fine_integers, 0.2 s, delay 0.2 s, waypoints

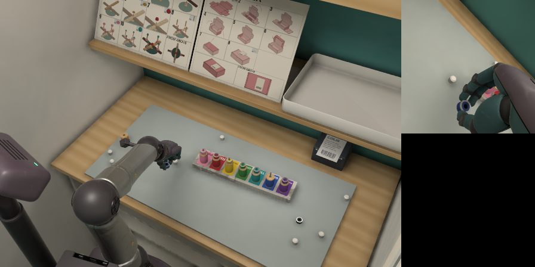R 449 39 121, 0 1 -100, 100 -4 0, 13, tips 15 33 123, 23 61 125, 6 61 125, -10 42 56, -22 42 51. Base. Camera -416 -421 1277, 65 24 -72, 31 -95 -4
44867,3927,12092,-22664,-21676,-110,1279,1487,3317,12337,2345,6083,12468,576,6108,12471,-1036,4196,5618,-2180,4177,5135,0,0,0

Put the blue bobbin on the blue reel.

47233,-7958,13281,-23040,-21279,-99,0,1549,4409,11979,2251,5589,12363,637,5581,12257,-1056,4215,5576,-2108,4094,5214,9,73,2
